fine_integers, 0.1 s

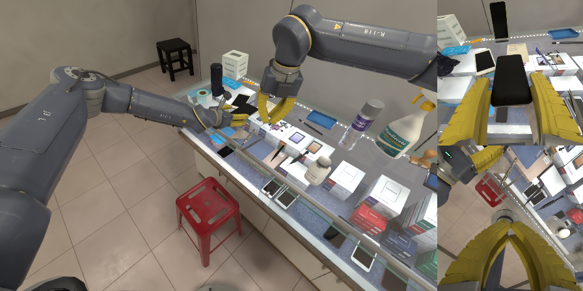R 573 -79 1114, 1 7 -100, 4 -100 -7, 0. L 782 21 961, 74 -53 -42, -59 -81 0, 75. Camera 99 10 1485, 68 9 -73, 14 -99 0
57283,-7916,111373,-30748,-547,-187,0,78167,2141,96138,22785,-7415,14630,7500

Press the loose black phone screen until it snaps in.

56305,-8852,111673,-30837,-564,-11,39,80292,-82,96438,22836,-7542,14465,5930
